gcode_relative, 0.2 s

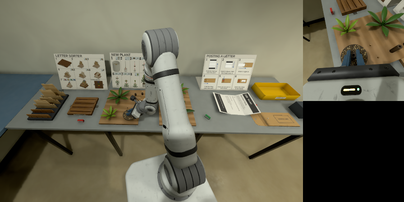R 506 156 61, 40 62 -68, 84 -54 1, 16. Base. Camera -1 130 739, 63 -17 -75, -26 -97 0

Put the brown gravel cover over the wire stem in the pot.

G91 G1 X-7.7 Y-21.8 Z35.7 A0.5 B-0.3 C-2.4 S0.0
